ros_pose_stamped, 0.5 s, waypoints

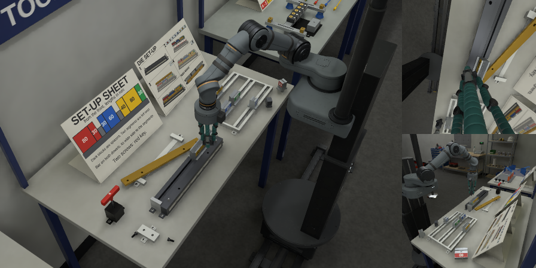R 372 415 1001, -2 -2 -100, 52 85 -3, 35. Base. Camera -219 1428 2295, 36 -58 -73, -85 -53 0
pose: {position: {x: 0.3715, y: 0.4154, z: 1.0015}, orientation: {x: -0.270, y: -0.963, z: 0.012, w: 0.006}}
gripper: {position: 0.0353}
base: {forward: 0.0000, left: 0.0000, turn_left: 0.000}

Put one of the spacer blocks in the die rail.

pose: {position: {x: 0.4199, y: 0.4918, z: 0.9664}, orientation: {x: -0.496, y: -0.868, z: 0.004, w: 0.003}}
gripper: {position: 0.0248}
